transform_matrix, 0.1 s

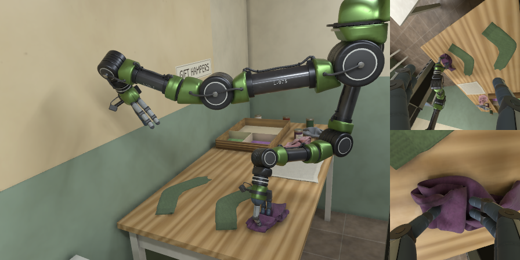R 366 163 812, -1 -18 -98, -7 -98 18, 48, tips 0 -33 146, 12 32 147, -12 32 147. L 717 335 1216, -42 -22 -88, 76 -61 -21, 126, tips 0 75 145, 12 -74 146, -12 -74 146. Base. Camera 38 1170 1500, 49 -82 -29, -87 -48 -8
right matrix: 0.997 -0.071 -0.014 0.366 -0.072 -0.982 -0.177 0.163 -0.002 0.177 -0.984 0.812; gripper: 0.048; thumb: 0.000 -0.033 0.146; index: 0.012 0.032 0.147; middle: -0.012 0.032 0.147
left matrix: 0.493 0.762 -0.420 0.717 0.758 -0.613 -0.223 0.335 -0.427 -0.208 -0.880 1.216; gripper: 0.126; thumb: 0.000 0.075 0.145; index: 0.012 -0.074 0.146; middle: -0.012 -0.074 0.146
base: 0.000 0.000 0.000

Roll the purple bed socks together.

right matrix: 0.997 -0.070 -0.015 0.366 -0.071 -0.978 -0.195 0.160 -0.001 0.196 -0.981 0.812; index: 0.012 0.032 0.146; middle: -0.012 0.032 0.146
left matrix: 0.493 0.762 -0.419 0.717 0.758 -0.613 -0.223 0.334 -0.427 -0.208 -0.880 1.216; index: 0.012 -0.074 0.147
